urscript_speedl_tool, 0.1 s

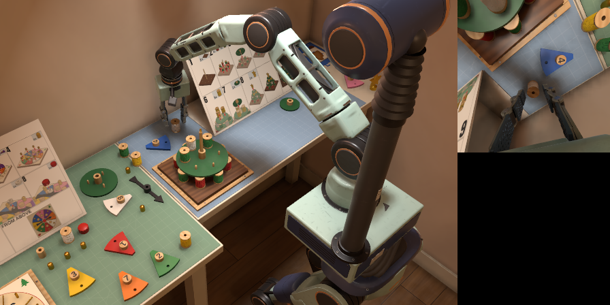R -179 1071 1248, -4 99 14, -94 1 -34, 45. Base. Camera 1125, 0 70 71, 100 0 0

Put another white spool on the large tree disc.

speedl(in_tool([0.002, 0.001, 0.022, 0.00, 0.00, 0.00]), a=5)
rq_move(172)
set_base([0.000, 0.000, 0.00])
